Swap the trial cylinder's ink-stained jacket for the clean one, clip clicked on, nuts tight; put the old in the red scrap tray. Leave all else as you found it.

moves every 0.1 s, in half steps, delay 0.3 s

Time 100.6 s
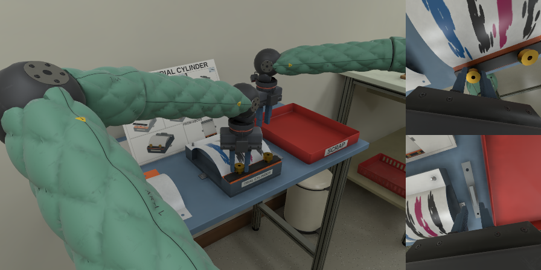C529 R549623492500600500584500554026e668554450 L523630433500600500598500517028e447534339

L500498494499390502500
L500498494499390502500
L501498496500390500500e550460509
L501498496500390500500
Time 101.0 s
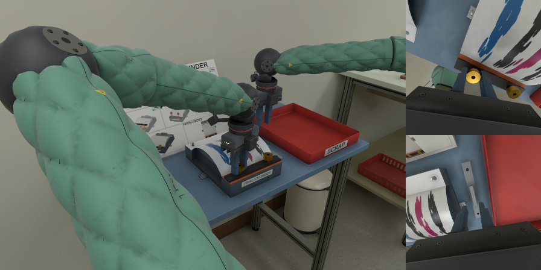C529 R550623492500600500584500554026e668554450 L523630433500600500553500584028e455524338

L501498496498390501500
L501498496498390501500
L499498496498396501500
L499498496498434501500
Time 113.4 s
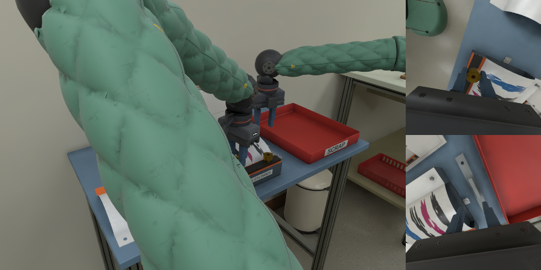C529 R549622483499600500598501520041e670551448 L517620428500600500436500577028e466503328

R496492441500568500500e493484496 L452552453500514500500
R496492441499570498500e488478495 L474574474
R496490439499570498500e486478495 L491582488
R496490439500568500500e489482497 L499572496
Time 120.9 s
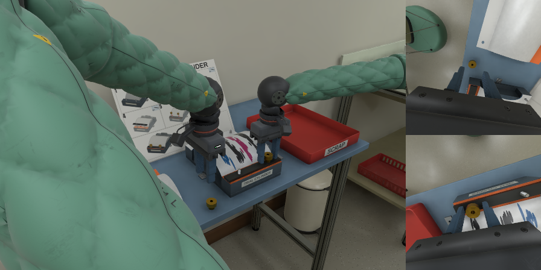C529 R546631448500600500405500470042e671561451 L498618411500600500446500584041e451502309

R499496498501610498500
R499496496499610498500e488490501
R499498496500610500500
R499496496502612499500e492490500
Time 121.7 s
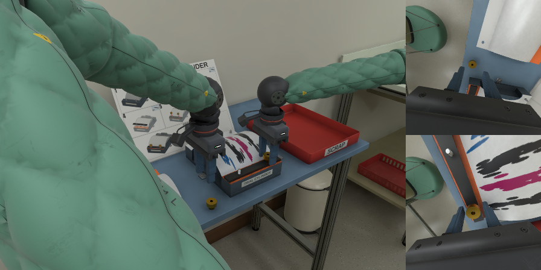C529 R546631448500600500476500597042e670556450 L498618411500600500446500584041e451502309

R499496498501610498500
R499498498501612498500e488490501
R499498496500608500500e487482497
R499496496500610500500
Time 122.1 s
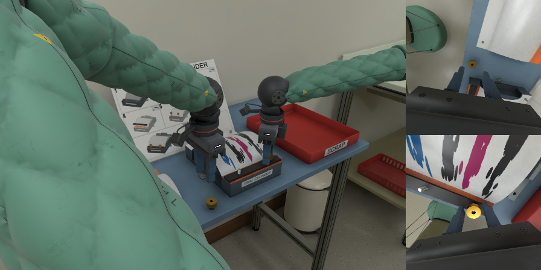C529 R546630448500600500554500584042e670553449 L498618411500600500446500584041e451502309

R501496496502612499500
R499496498501612498500e485484500
R499496498499610498500
R499496498500610500500e485482498
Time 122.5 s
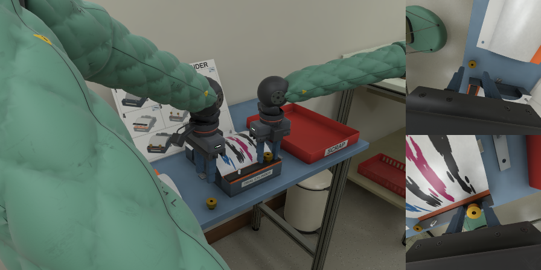C529 R546631448500600500598500519042e670549448 L498618411500600500446500584041e451502309

R499498498502612499500
R501496496501612498500e482478496
R501496496499604498474
R499494498500562500500
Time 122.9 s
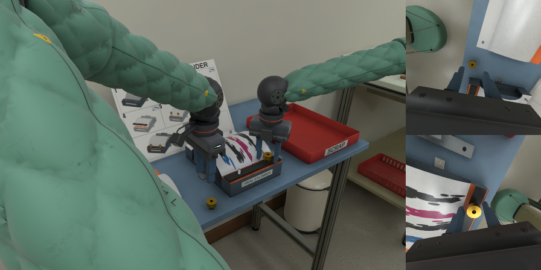C529 R546631448500600500581500442042e668545446 L498618411500600500446500584041e451502310

R499498498500512500500
R499498498500454500500e494512508
R499498498501410502500
R499498498501390502500e497526511
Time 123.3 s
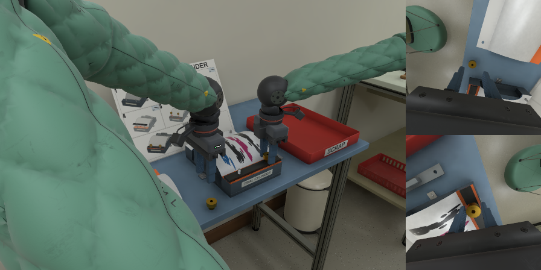C529 R546630448500600500536500407029e668542446 L498618411500600500446500584041e451502309

R499498498501388502500
R499498498501388502500e494522510
R498498501501388502500
R498498501501386502500
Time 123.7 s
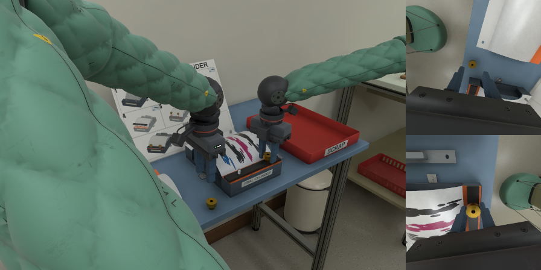C529 R546630448500600500584500446029e669546447 L498618411500600500446500584041e451502310

R498498501501388502500e494524510
R498498499501388502500
R498498499499390502500e496520507
R496498499499388502500
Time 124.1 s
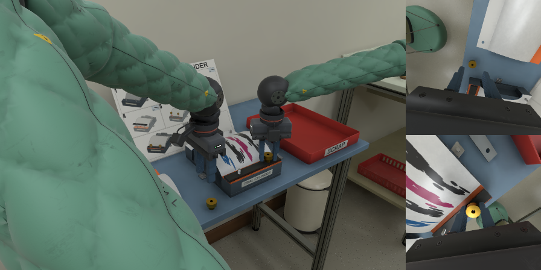C529 R546630448501600500597499525029e669550448 L498618411500600500446500584041e451502310

R496498499499386502500e498522509
R496498499499386502500
R498498499499386502500e496518507
R498498499499386502500
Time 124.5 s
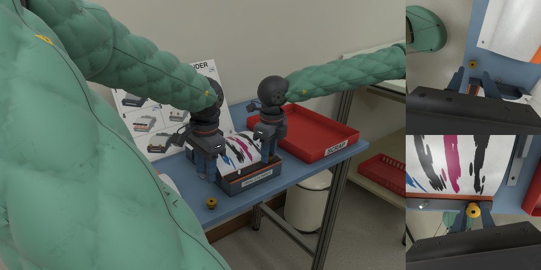C529 R546630448501600500549500587029e670554449 L498618411500600500446500584041e451502310

R497498497499388502500e496520507
R497498497499388502500
R497498497499386502500e491518506
R497498497499386502500
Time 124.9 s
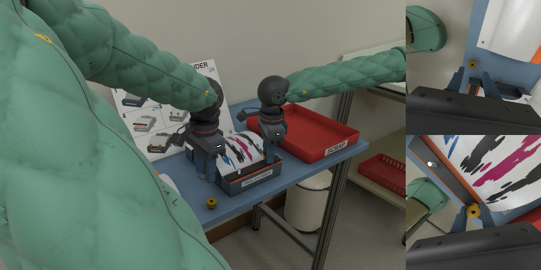C529 R546630448501600500470500595029e671557450 L498618411500600500446500584041e451502310

R497498497499388502500e493516506
R497498497499388502500
R497498497501386502500e493516506
R497498497501388502500
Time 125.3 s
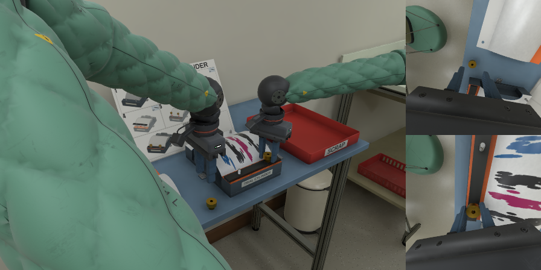C529 R546630448500600500410500543029e671560450 L498618411500600500446500584041e451502309

R497498497499386502500e493516506
R497498497499388502500
R497498497499386502500e493516506
R497498497499388502500
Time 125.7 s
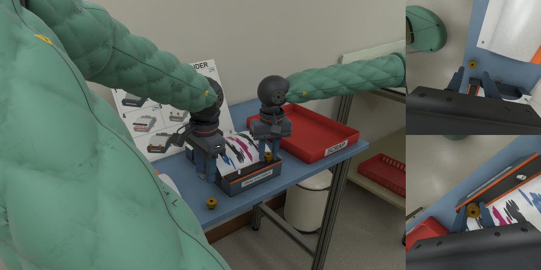C529 R546630448501600500407501464029e671562451 L498618411500600500446500584041e451502309

R497498497499396502500e495516505
R497498497499432502500
hold
hold
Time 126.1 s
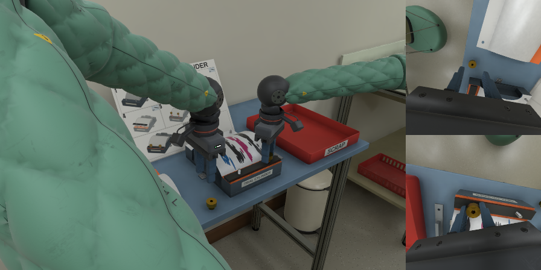C529 R546630448501600500463501407029e671565452 L498618411500600500446500584041e451502309

R499498496498498501500
hold
hold
R497498497498506501513
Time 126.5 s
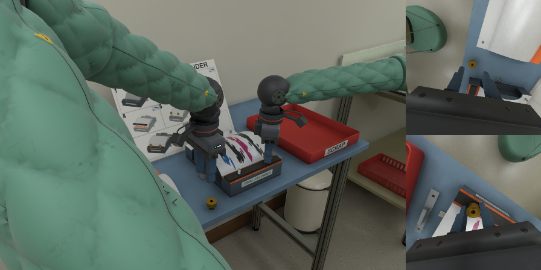C529 R546630448500600500481500402029e671565452 L498618411500600500446500584041e451502310

R497498497498518501500
R497498497500552500500
R499498496500588500500e490494501
R501498496500608500500
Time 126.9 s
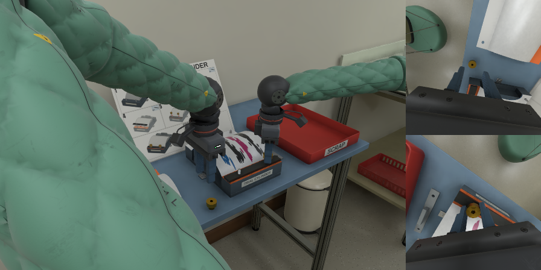C529 R546630448500600500479500402029e671565452 L498618411500600500446500584041e451502310

R501496498500612500500e494490500
R501496498500610500500
R499496498500610500500e490492501
R499496498500612500500
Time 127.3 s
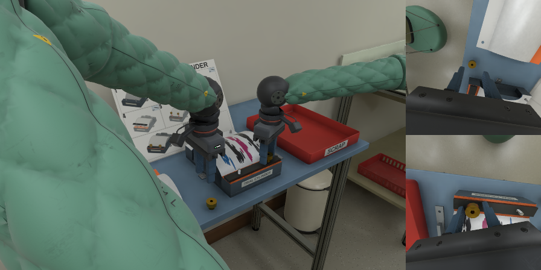C529 R546630448500600500424500435042e671563451 L498618411500600500446500584041e451502309

R499496498500610500500e492490500
R501498496499610498500
R499496496501612498500e488488501
R499496498502610499500
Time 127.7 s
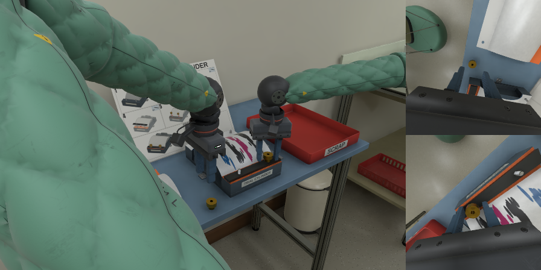C529 R546630448500600500400500510042e671560451 L498618411500600500446500584041e451502309

R499496498500610500500e492490500
R501498496500610500500
R499496496501612498500e488488501
R499496496499612498500e487486499
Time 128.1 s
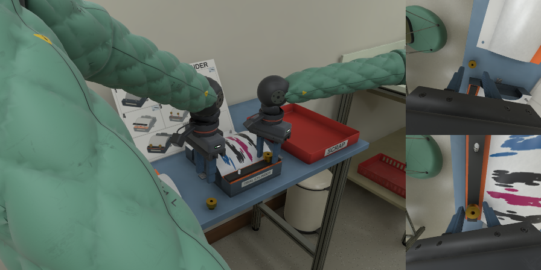C529 R546630448500600500439500579042e671558450 L498618411500600500446500584041e451502309

R499496498500612500500
R499496498502610499500e487486499
R499496498501610498500
R499496496499610498500
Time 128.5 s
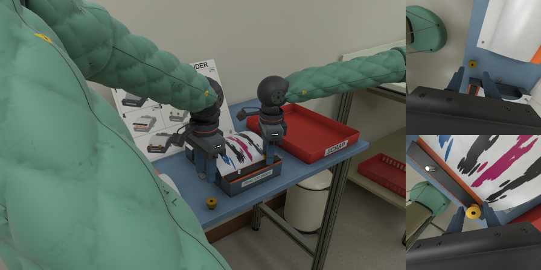C529 R546630448500600499517501599042e670555449 L498618411500600500446500584041e451502309

R501498498500610500500e489488499
R501496498502612499500
R499494496502610499500e487482497
R499498496499608498500
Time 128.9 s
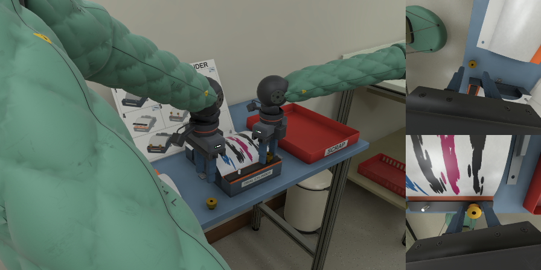C529 R546630448500600499583500556042e670551448 L498618411500600500446500584041e451502309

R499496498499612498500e483482498
R499498498501612498500
R499496496502612499500
R501498496500612500500e487484497
